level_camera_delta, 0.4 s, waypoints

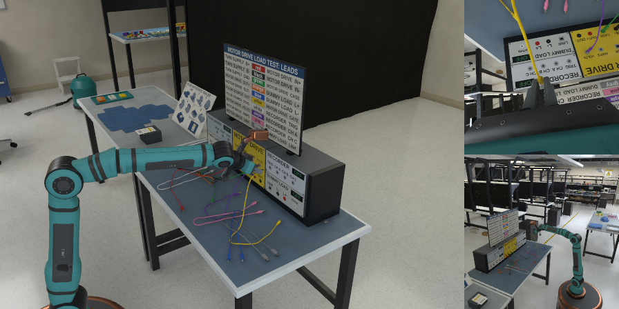R 90 794 1402, 63 60 49, -62 -1 79, 11. Camera 1070, -1 46 89, 100 2 0

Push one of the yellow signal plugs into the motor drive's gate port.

R474374478506504491489
